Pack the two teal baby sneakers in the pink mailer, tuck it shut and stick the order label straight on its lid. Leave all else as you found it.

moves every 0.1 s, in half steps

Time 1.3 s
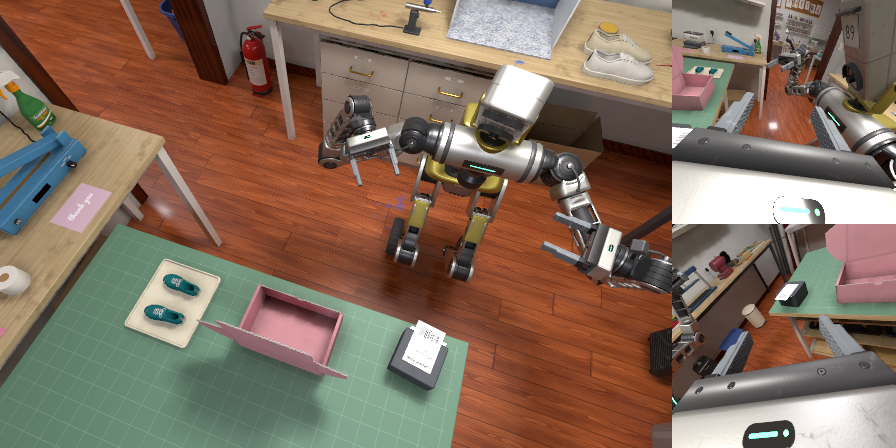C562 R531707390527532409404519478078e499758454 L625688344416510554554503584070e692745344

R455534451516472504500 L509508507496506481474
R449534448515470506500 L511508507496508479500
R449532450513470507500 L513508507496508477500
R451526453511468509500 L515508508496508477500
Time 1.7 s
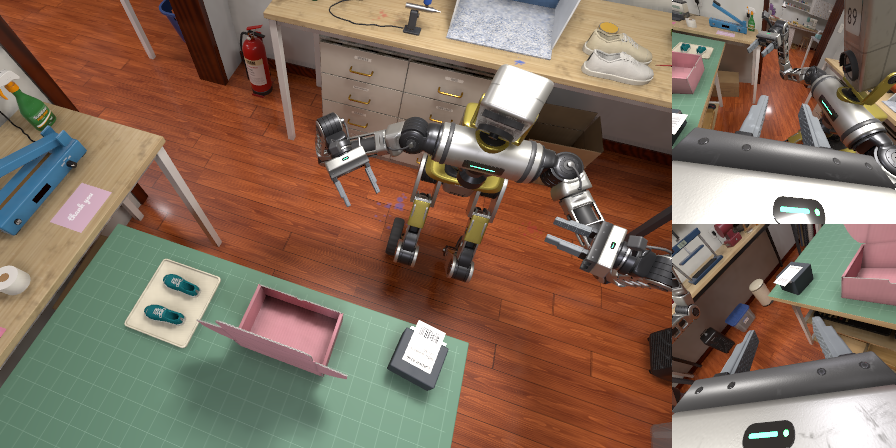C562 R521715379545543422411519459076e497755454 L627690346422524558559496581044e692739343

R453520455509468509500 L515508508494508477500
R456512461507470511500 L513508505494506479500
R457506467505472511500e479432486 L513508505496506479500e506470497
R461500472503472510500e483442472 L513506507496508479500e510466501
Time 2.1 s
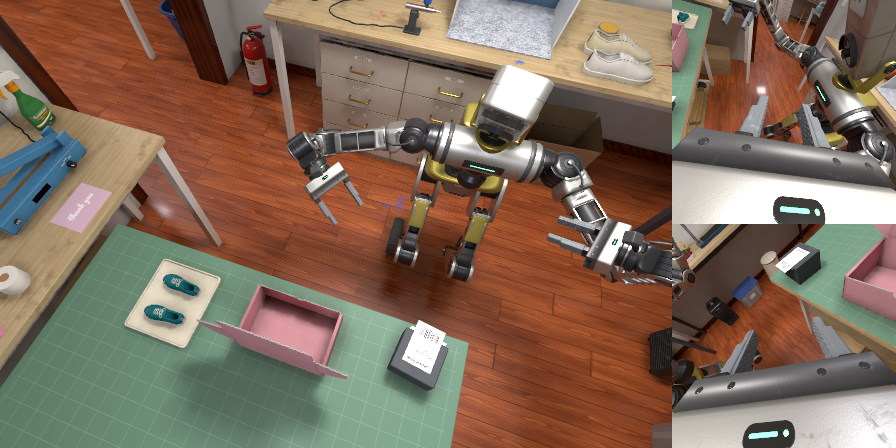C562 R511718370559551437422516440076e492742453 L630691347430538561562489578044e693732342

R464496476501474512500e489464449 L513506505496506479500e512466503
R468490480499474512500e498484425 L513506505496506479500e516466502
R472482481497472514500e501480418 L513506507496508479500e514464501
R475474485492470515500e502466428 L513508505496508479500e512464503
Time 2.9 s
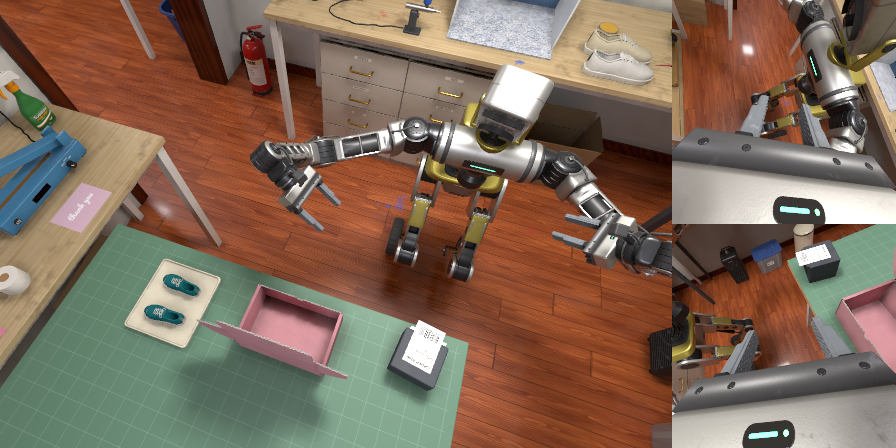C562 R500709364569560460451498413076e492725430 L636694350451559564564475572044e697718343

R496492502
hold
hold
hold
B500500496
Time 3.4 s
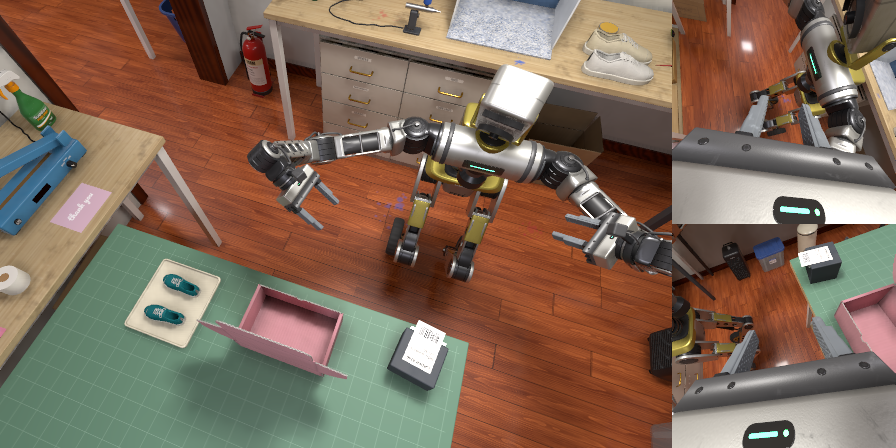C562 R499708364570561461454497412076e492722430 L636694350452560564564474572044e698717344

B500500487
B500500476
R498500502 L498498500 B500500467
B500500458
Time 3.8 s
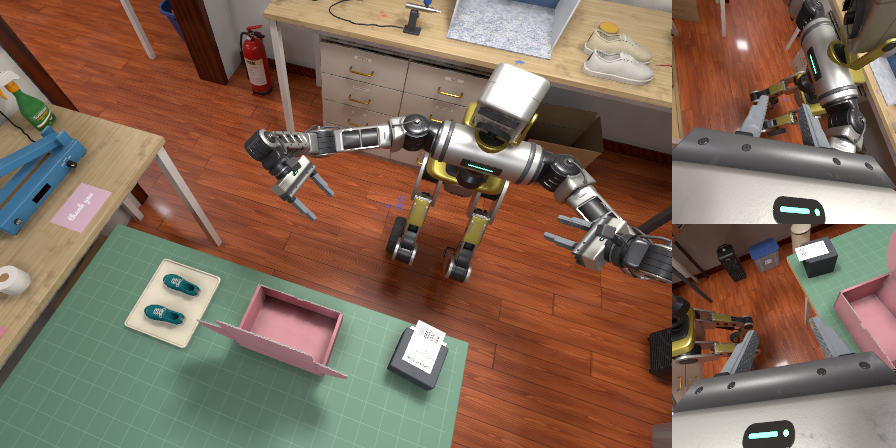C562 R494708373567561457448497415076e491722439 L630694349456560567569474568044e691717339

L498500500 B500500450
B500500443
B500500436
R500500502 B500500431
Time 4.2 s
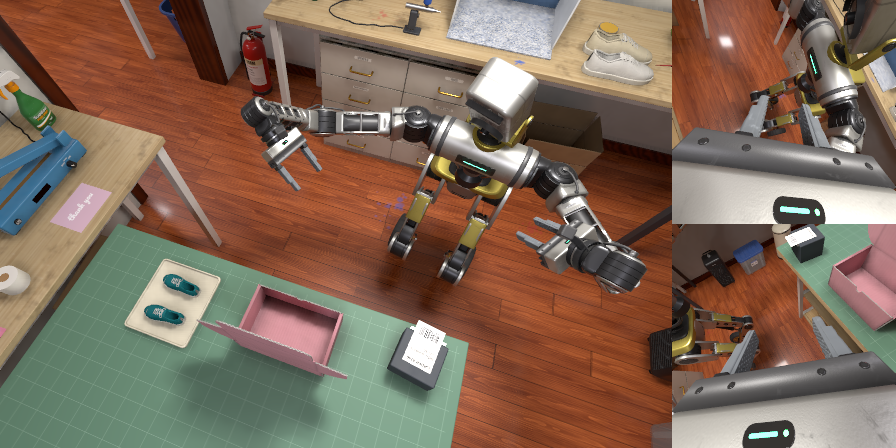C562 R484708396558561446434497425076e493722461 L614694349468560574580474555044e672717328

B500500427
L500500502 B500500424
B500500422
B500500421
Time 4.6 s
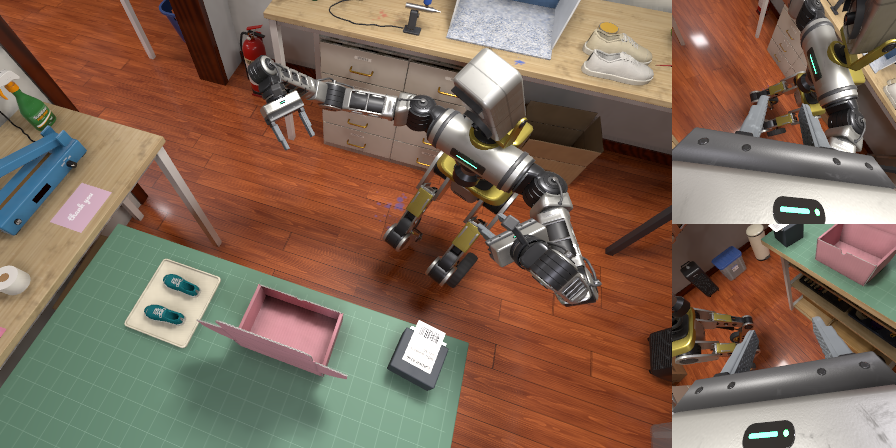C562 R477708429544560434418497443076e501722491 L592694353486560579590474535044e645717319

L500500500 B500500422
B500500425
R500500500 B500500429
B500500433
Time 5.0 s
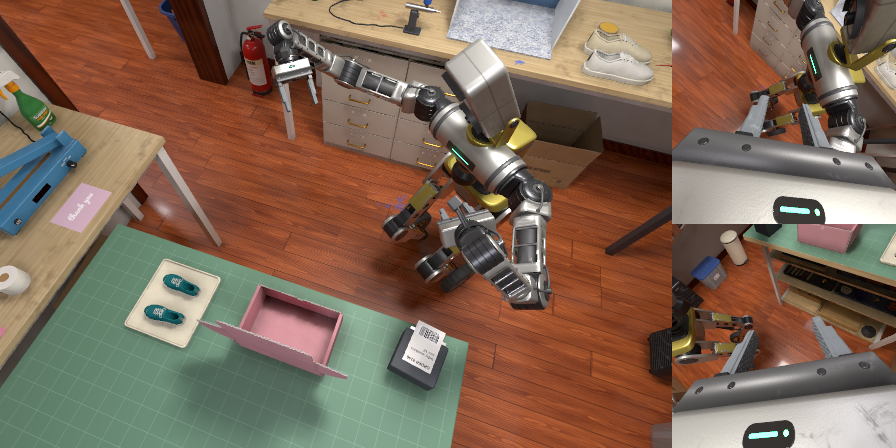C562 R478708463527560425407497463076e516722517 L572694362505560580596474513044e616717317

B500500439
B500500446
R500500498 B500500454
B500500462
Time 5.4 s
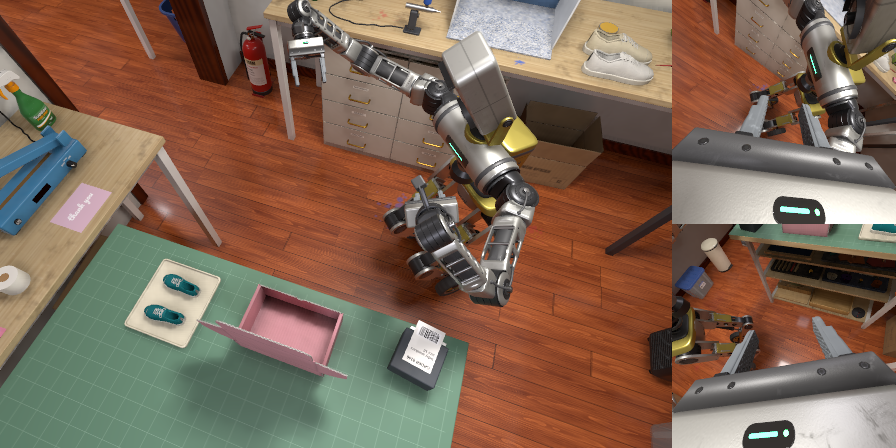C562 R484708487514560422402497480076e530722534 L560694372519560578597474496044e594717320

B500500472
R498500498 L500500498 B500500482
B500500491
R500500498 L502500498 B503500495
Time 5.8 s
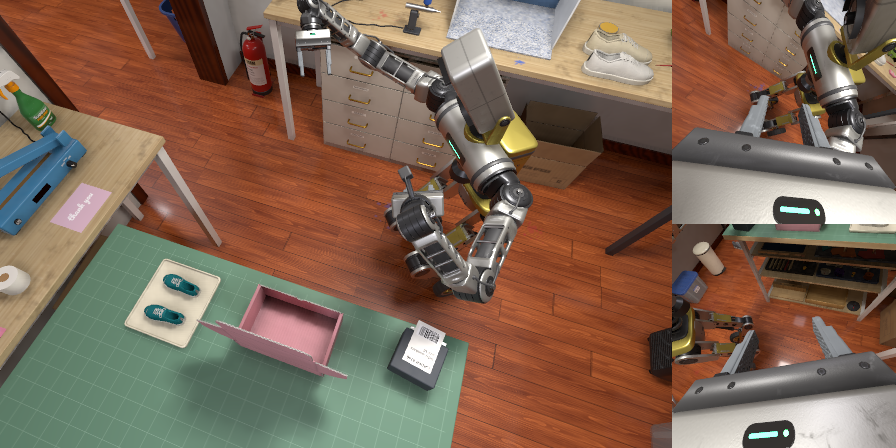C562 R487708495509560421401497486076e536722540 L555694376524560577596474490044e587717322

R500500498 B511500491
B521500481
R496502502 B531499472
B540498464
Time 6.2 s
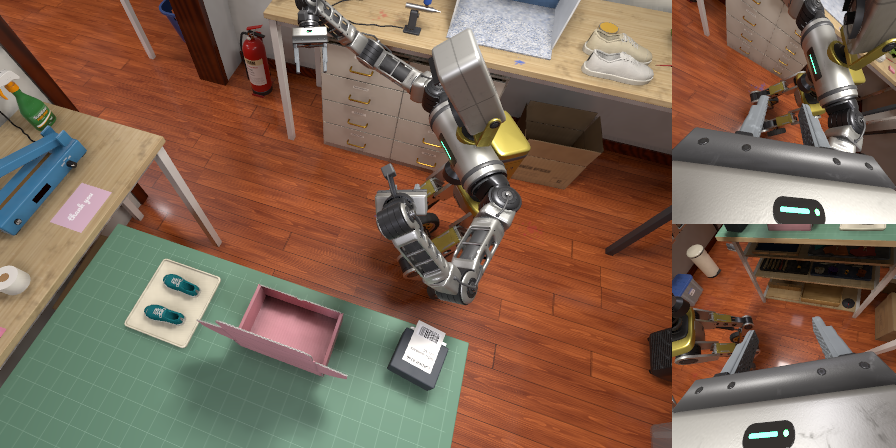C562 R483708499506561421401497490076e533722541 L547694376526560576596475487044e573717321

R500502502 B548498457
L496500502 B554498450
B559497446
B563497442
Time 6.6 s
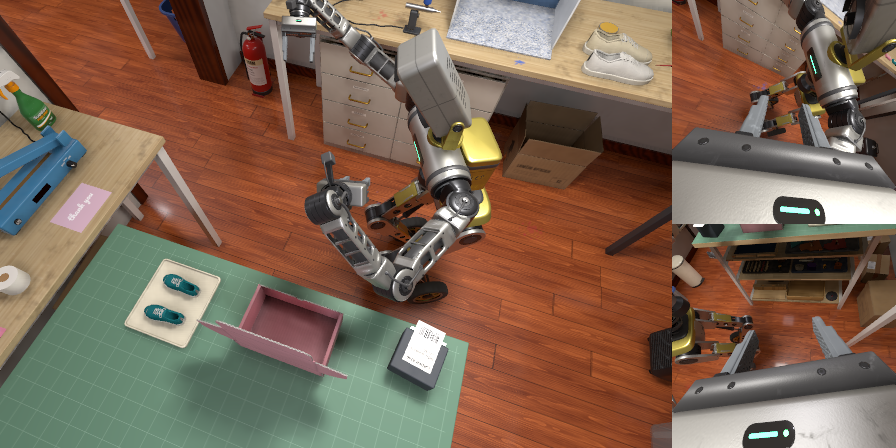C562 R470708514493561421400497506076e527722548 L513694383538560571592474471044e533717324

B566496440
B567496439
B566496440
B564497441
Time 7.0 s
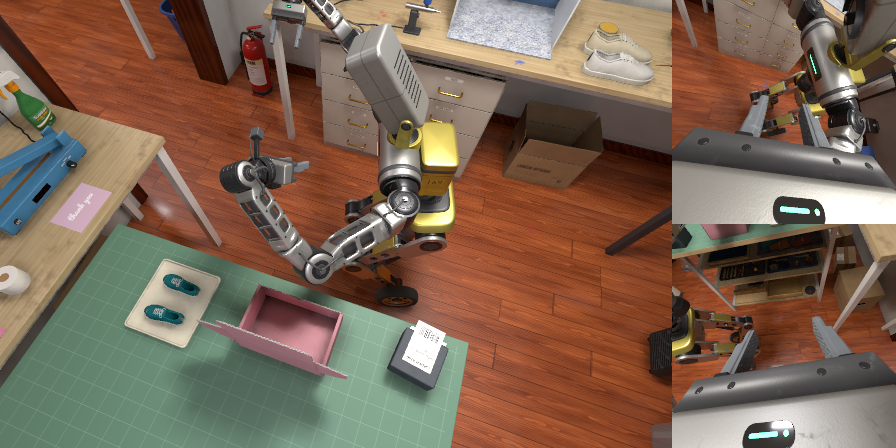C562 R457708535478561423403497525076e519722557 L475694398551560562585474455044e483717336

B560497444
B556497449
L502500500 B550497455
B542498461
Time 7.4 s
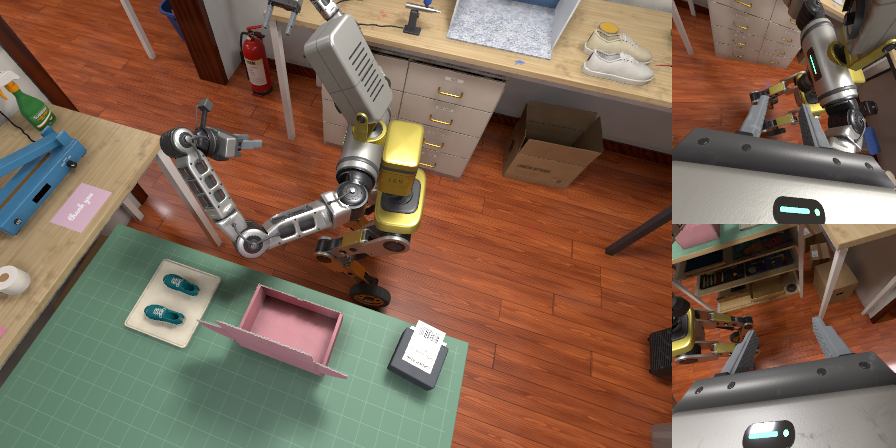C562 R449708554466561428408497540076e515722566 L445694416560560553577474441044e444717354

B534499468
R502498498 B525500477
B515500486
R500498498 L502500496 B506500495
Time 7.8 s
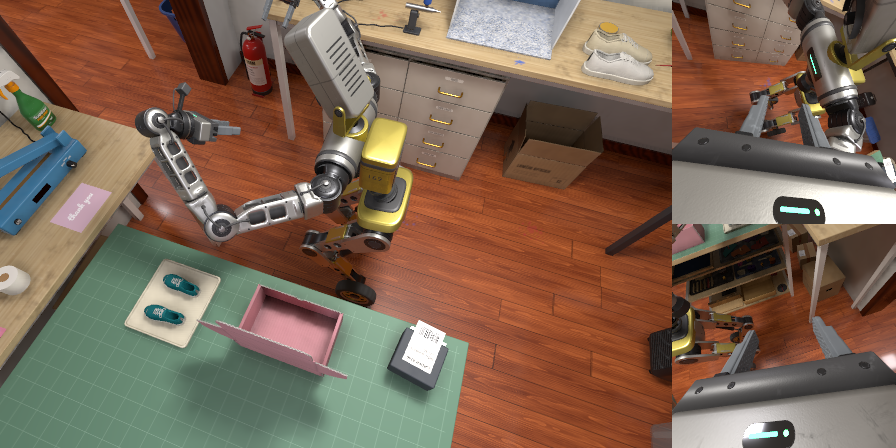C562 R447708564461561431412497547076e513722570 L432694427564560548572474436044e426717364

B501500502
B501500509
B503500516
B504500522
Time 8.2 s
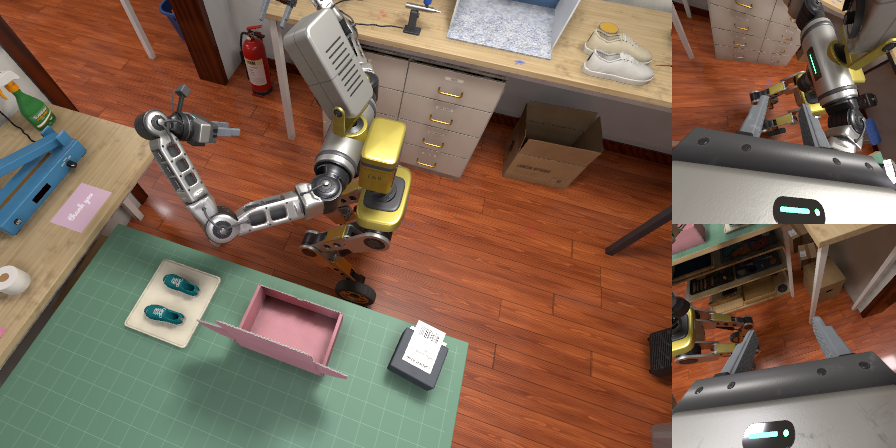C562 R444708562463560430411497545076e509722570 L432694424563560550574474438044e428717362

R498500498 B505500528
R498500498 B506500534
B507501540
B508501546
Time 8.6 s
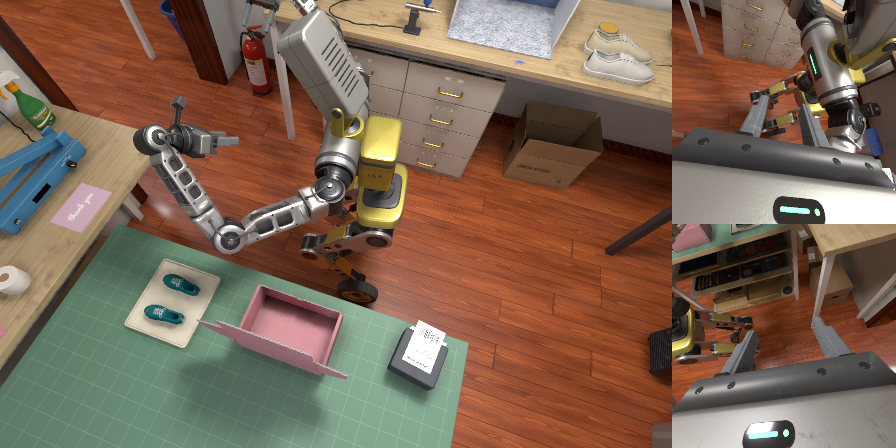C562 R429708553470560426406497535076e493722569 L432694416557560556580474446044e434717353

L500500498 B509500551
B510500556
B511501560
R498500498 L500500498 B511501564
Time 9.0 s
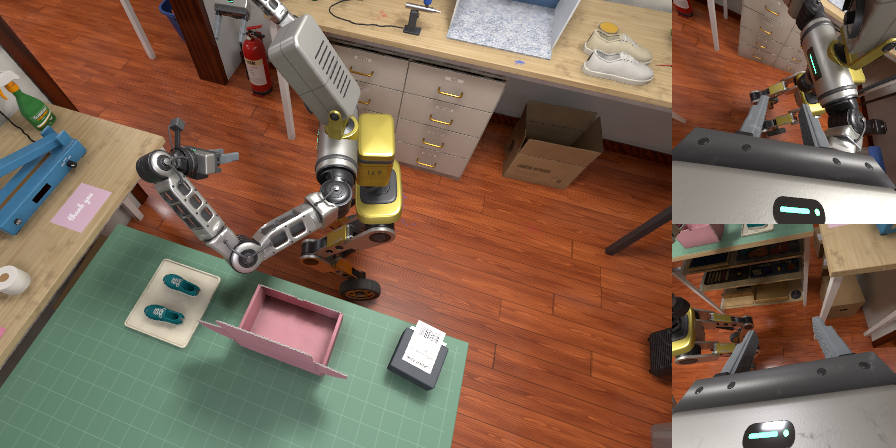C562 R407708536483560422402497519076e468722562 L434694401547560565588474460044e446717340

B511501568
B512501572
B513501575
B513500578
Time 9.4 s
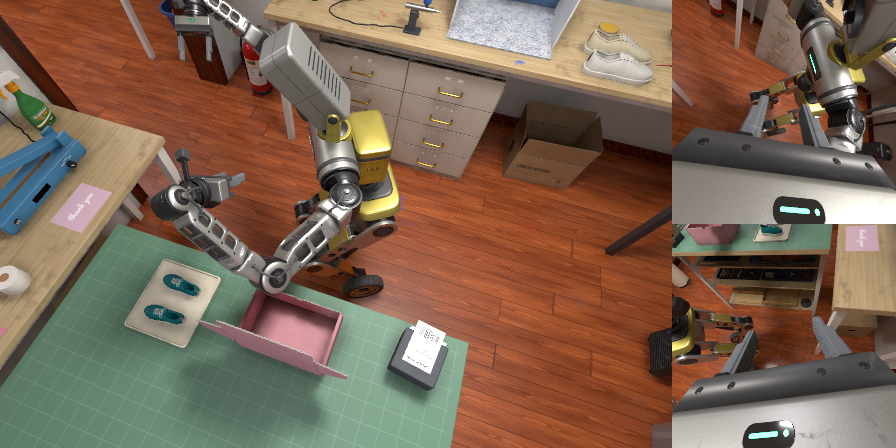C562 R383708509501561420400497496076e437722548 L439694383531560574595474480044e465717326

B513501580
B514501581
L500500498 B514501582
B514501582
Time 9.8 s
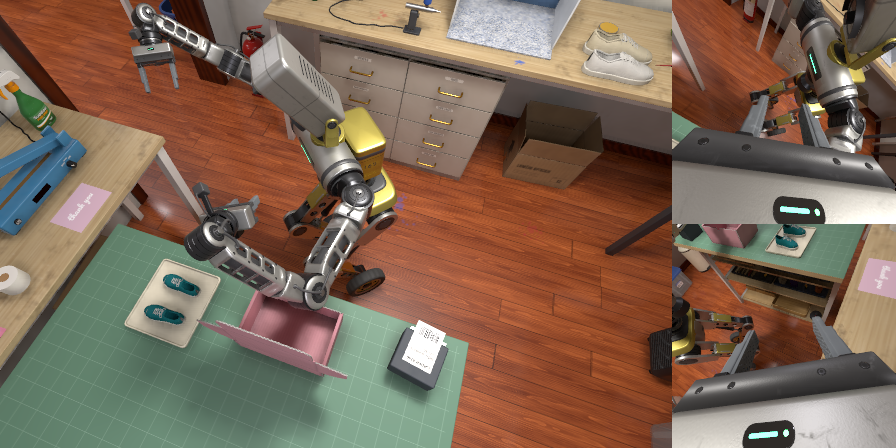C562 R365708473521561423404497472076e407722524 L450694365512560579597474505044e489717316

B514501582
B514501582
B514501582
B514501581
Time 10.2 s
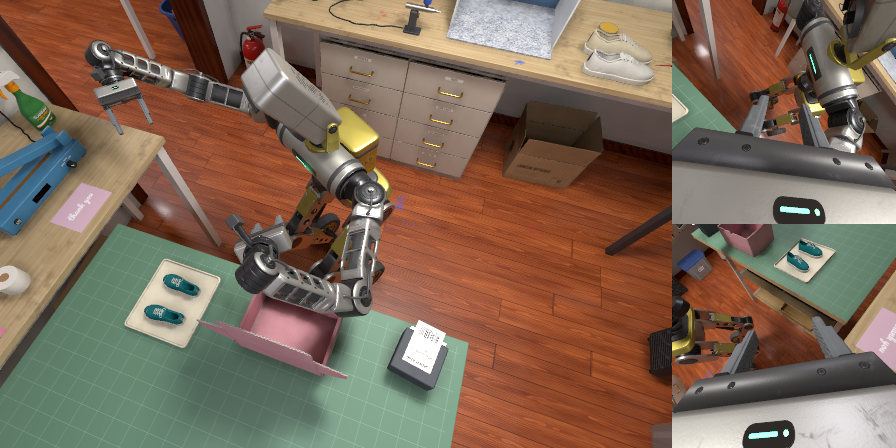C562 R356708433540561431414497448076e383722493 L466694350492560580592474529044e516717313

B513501578
B513501575
B512501573
B512501570
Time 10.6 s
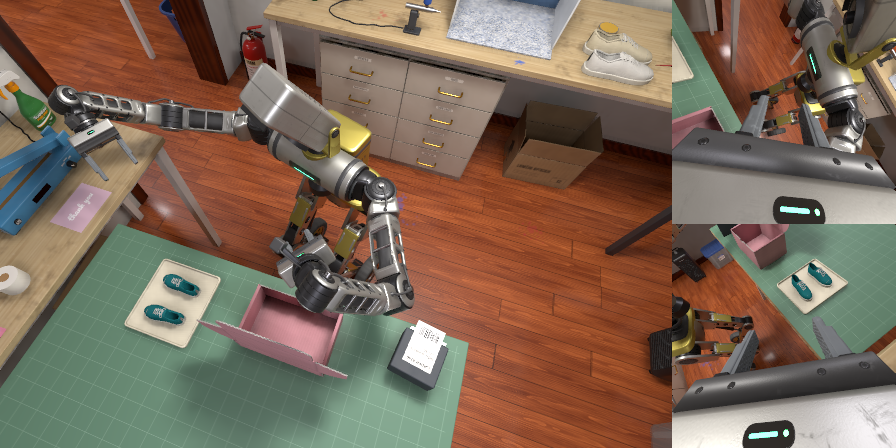C562 R357708394555561442429497430076e369722459 L483694340473560576583474550044e541717316

B511501566
B511500562
B510500557
B509500552
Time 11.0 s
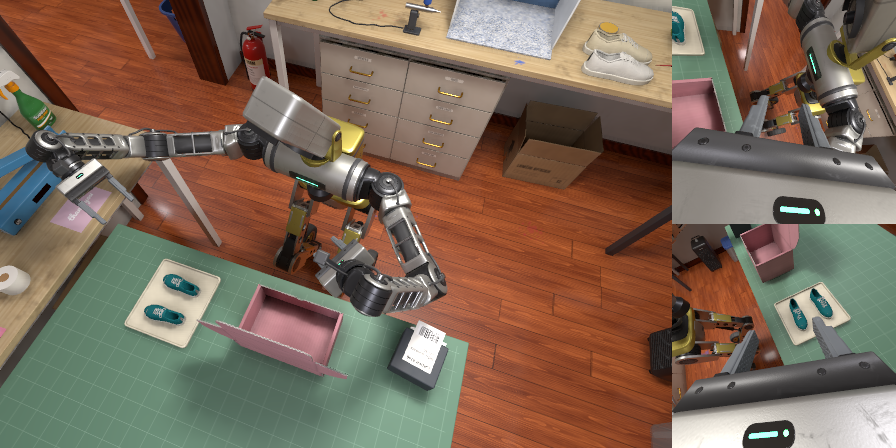C562 R364708364565561454444497417076e364722430 L499694335459560569572474565044e560717322

B508501547
B507501542
R500500502 L498500500 B506500536
B505500530
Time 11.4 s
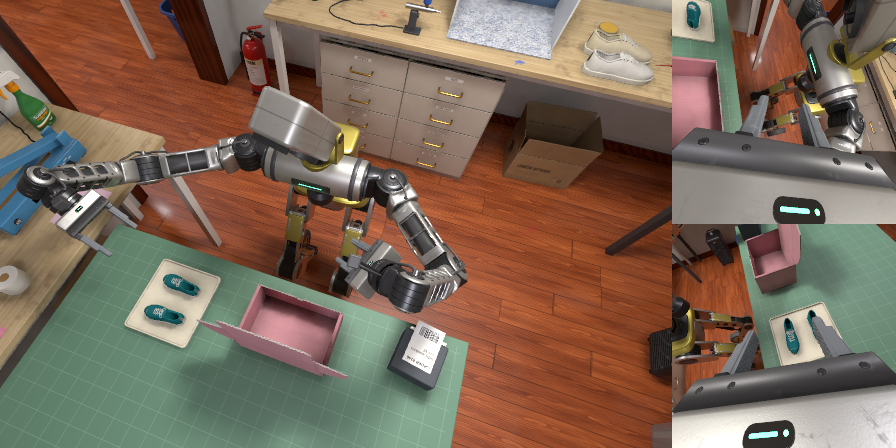C562 R373708344570561463456497410076e364722410 L510694333450560563562474574044e572717329

B504500524
B503500518
R498500502 B502500512
hold
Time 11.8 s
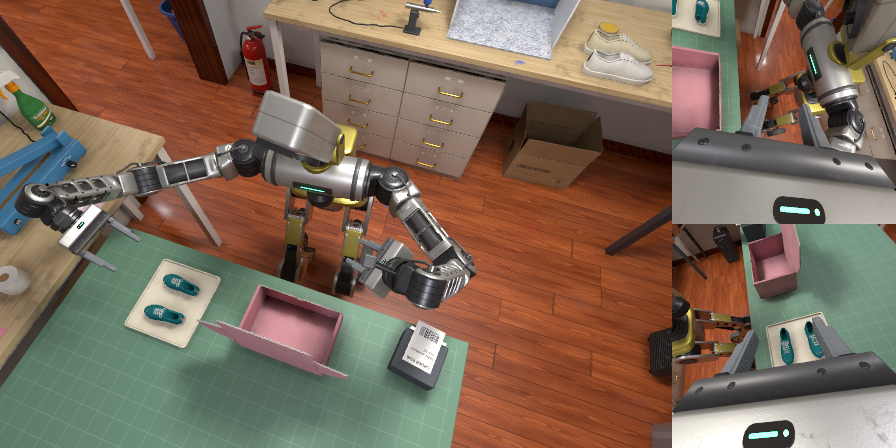C562 R377708336572561467461497408076e365722401 L515694333446560560558474577044e577717332

hold
hold
hold
hold
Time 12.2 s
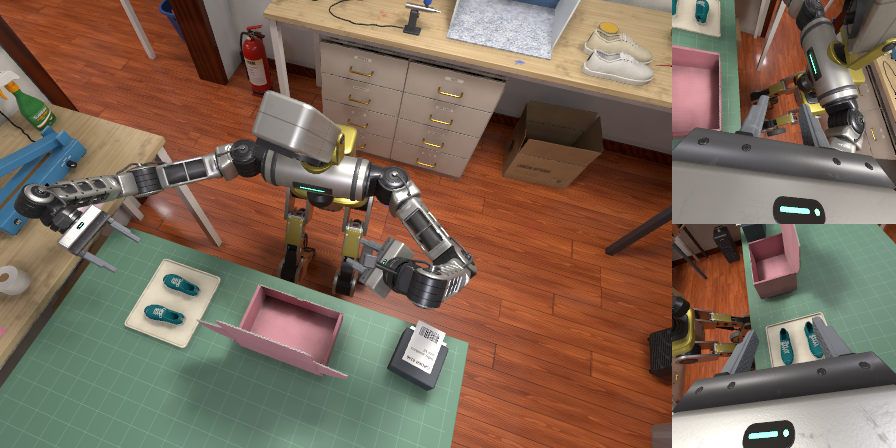C562 R377708336572561467461497408076e365722401 L515694333446560560558474577044e577717332

R506516501502500502500 L502512478496496498500e515486510
R510534501502500504500e491508529 L507526450492492495500e524472517
R516552504504500504500 L512538425489486493500e520470516
R522566504505502507500 L514548409485482490500e511474511
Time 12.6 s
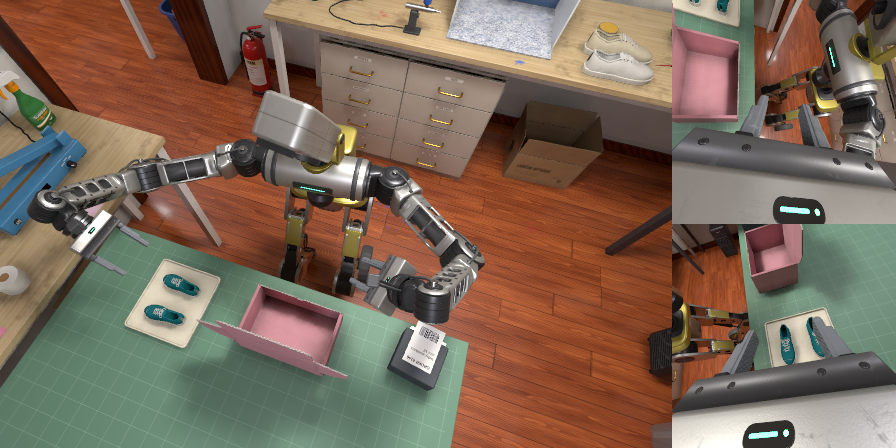C562 R380717337570564468461497408076e363725407 L517701321445566552551477583044e581712335

R524576503505502509500 L515554399483482488500e498480504
R524578505505500509500 L517554397481482488500e488484497
R524580505507500509500 L515554399481482488500e486484497
R526580503507502509500 L515554399483482490500e479486492
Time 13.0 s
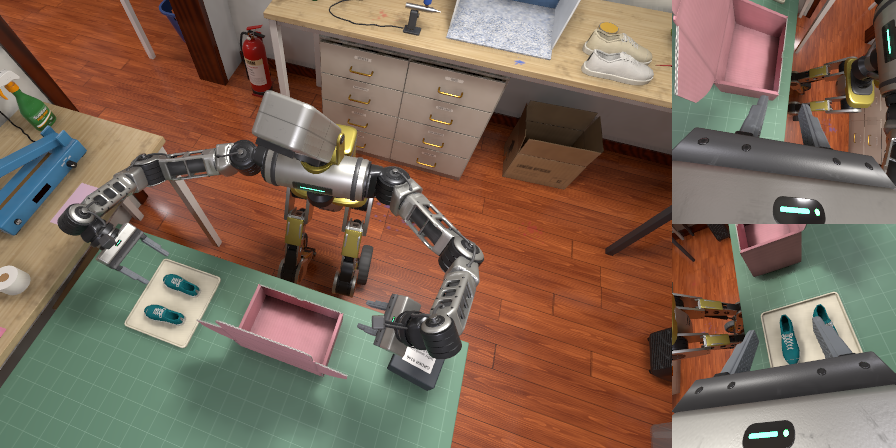C562 R386734338565570471460499408076e362729416 L521712298445576535537485592044e579708335

R522576500505502509500 L517554397481482490500
R518570498505500507500 L513554397481480488500
R512554497504500504500 L501550400481480488500
R506536497504500504500 L486548406483482488500
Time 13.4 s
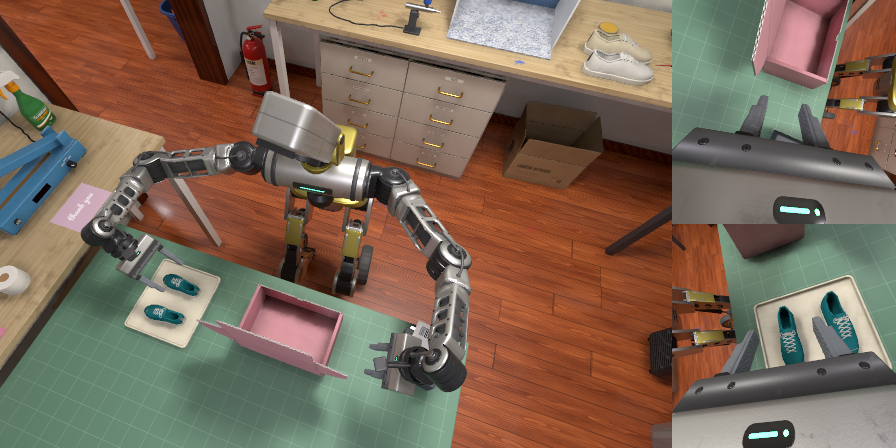C562 R389748337562574473459500409076e361731420 L523724276448584517523495597044e571707331

R502516498 L471536431485486490500
L464524458488490495500
R500500500 L474512481494494497500
hold
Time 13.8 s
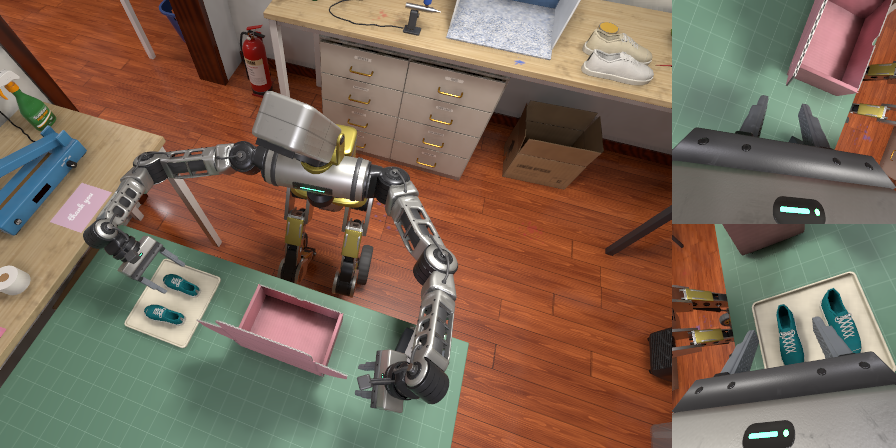C562 R389750337561574473460500409076e361731420 L517728268451587509517500599044e562707328

hold
hold
R508514497
R517528492
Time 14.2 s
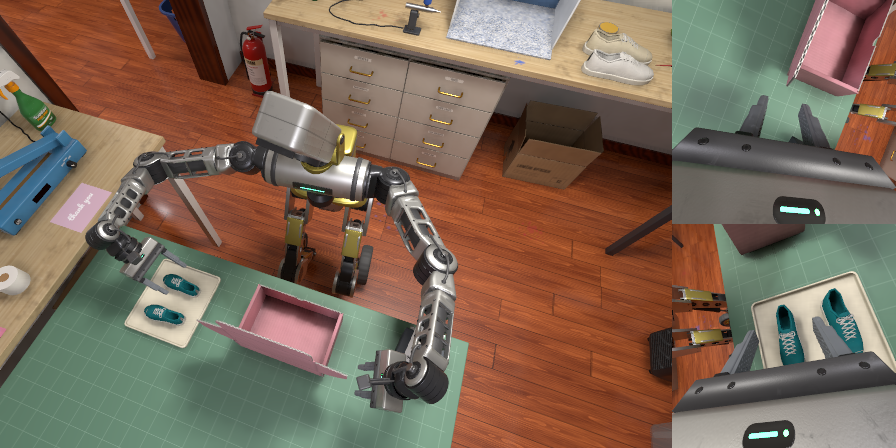C562 R391752336561574473460500409076e362732420 L517728268451587508516500599044e562707328

R523540488500498500500
R525546489
R523544490
R519536492
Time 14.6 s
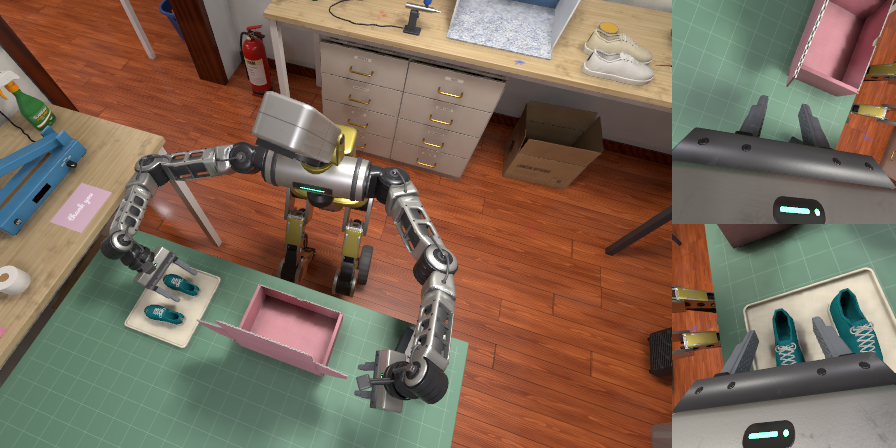C562 R396761334562574474461500408076e362734419 L517728268451587508516500599044e562707328

R517530494
R515524494
R508514497
hold
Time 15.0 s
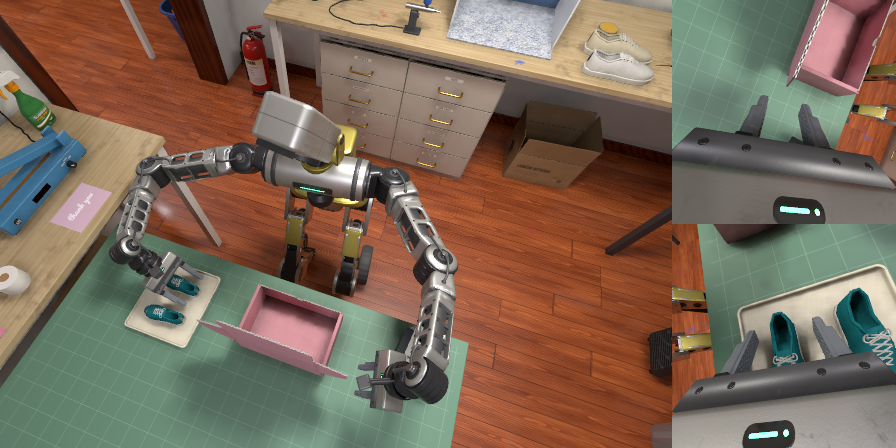C562 R398765333562574474460500408076e362736419 L517728268451587508516500599044e562707328

hold
R500500500500500500460
R500500500500500500460
R500500500500500500460
R500500500500500500463
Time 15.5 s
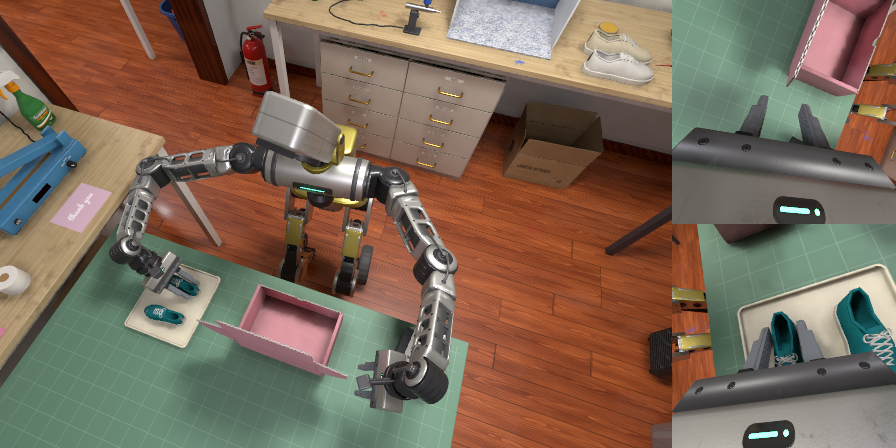C562 R398765333562574474460500408034e362736419 L517728268451587508516500599044e562707328

hold
hold
hold
R502484496498506500500
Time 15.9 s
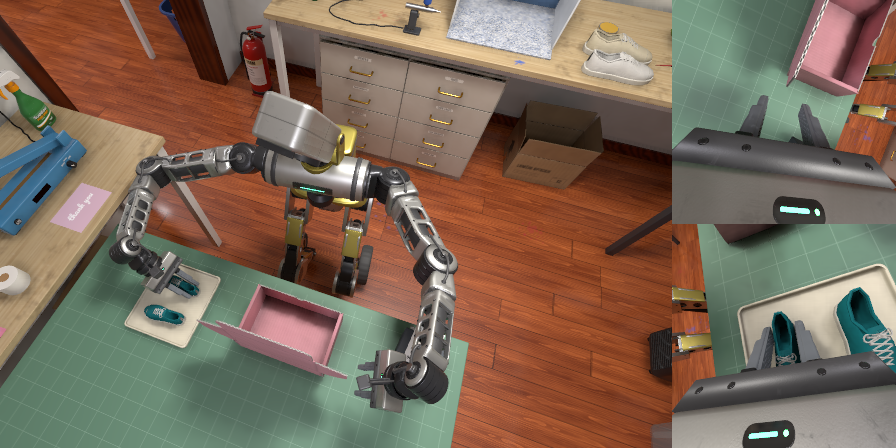C562 R398765333561574474460501408031e362736419 L517728268451587508516500599044e562707328

R505464492498516500500
R511444491500526500500
R517434488500532500500
R532436479498534500500
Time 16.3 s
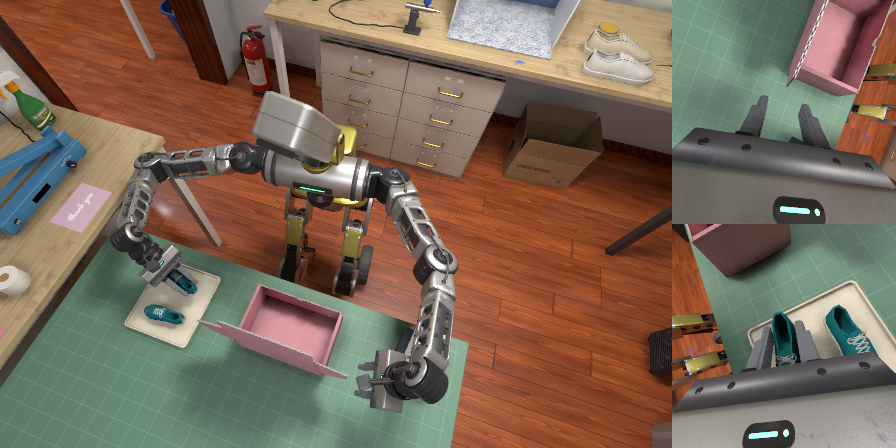C562 R401754331556574463445500417031e362733420 L517728268451587508516500599044e562707328

R547446473498536500500
R560456466500536498500
R568464463500536498500
R572470461498536500500
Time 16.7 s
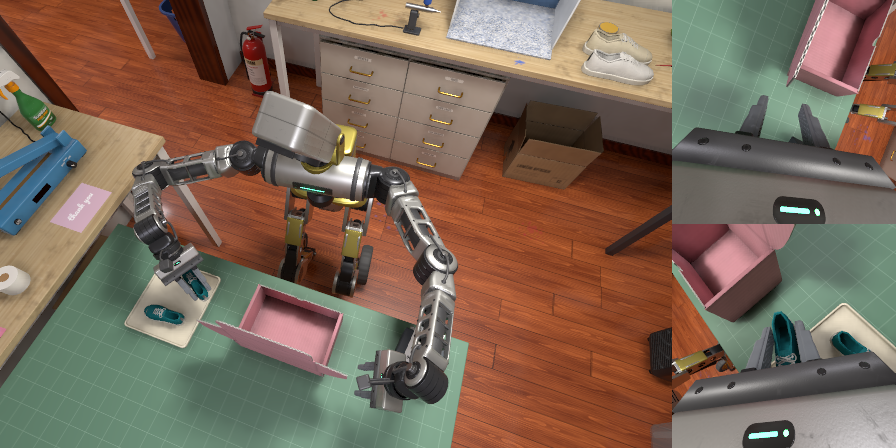C562 R415743323542574447422499437031e362733412 L517728268451587508516500599044e562707328

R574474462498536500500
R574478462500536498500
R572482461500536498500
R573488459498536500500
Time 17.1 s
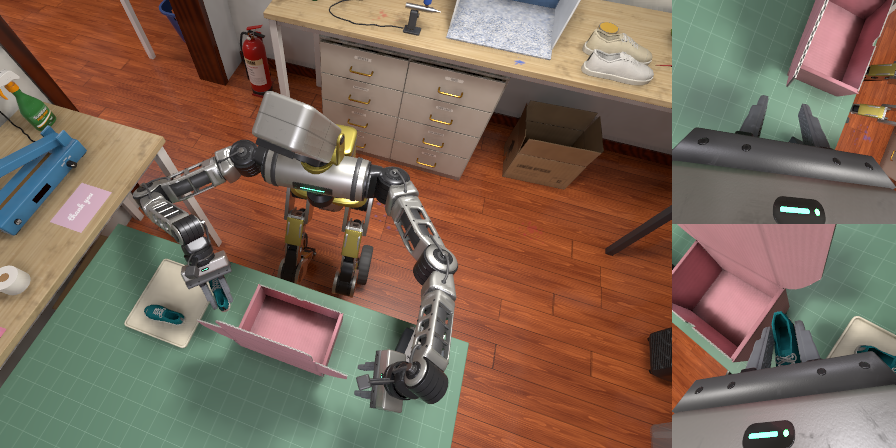C562 R432739314526573437408499460031e368733393 L517728268451587508516500599044e562707328

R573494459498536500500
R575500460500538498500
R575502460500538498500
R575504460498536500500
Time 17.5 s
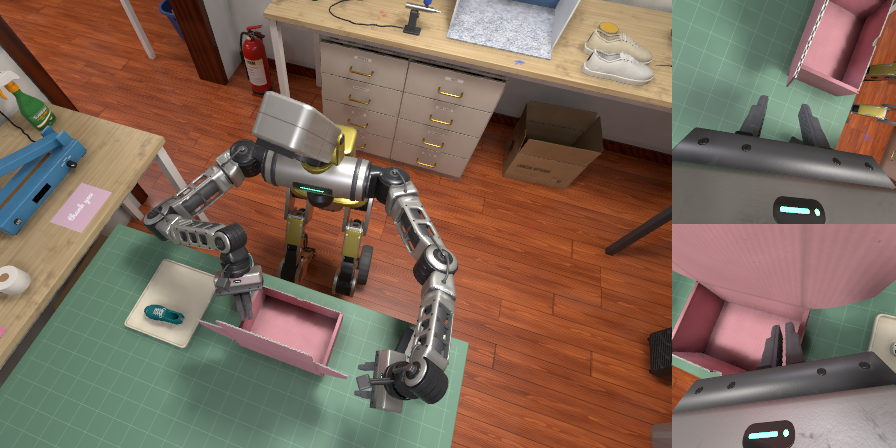C562 R447739306510573432401500484007e382730372 L517728268451587508516500599044e562707328

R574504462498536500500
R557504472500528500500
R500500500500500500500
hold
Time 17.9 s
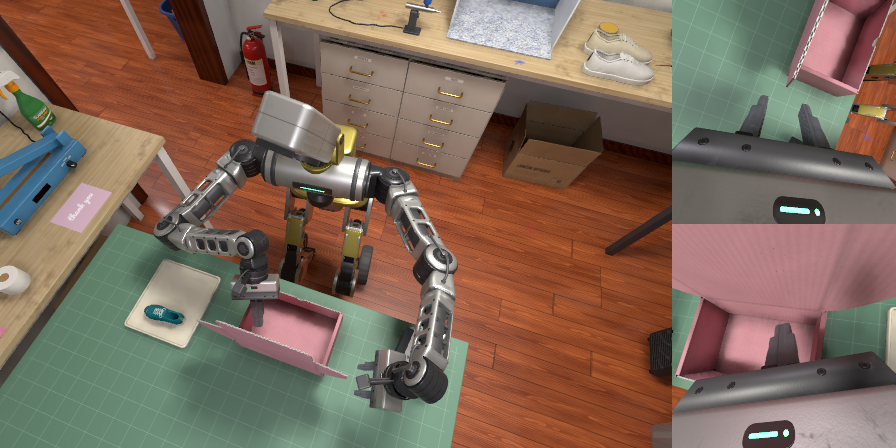C562 R455739302501572431400499498000e392728363 L517728269451587508517500599044e562707328

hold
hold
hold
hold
